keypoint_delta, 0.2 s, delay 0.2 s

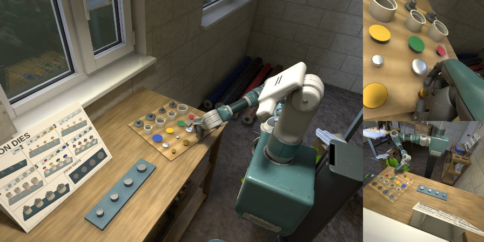R 134 875 913, -1 100 0, -25 0 97, 16, tips 17 25 106, 17 69 108, 6 43 74, -10 40 66, -21 39 60. Base. Camera 889, 4 65 76, 100 -6 0

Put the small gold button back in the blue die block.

R501505501501500495498500504t500500500i500500500m500500500r500500500l500500500 B500500500
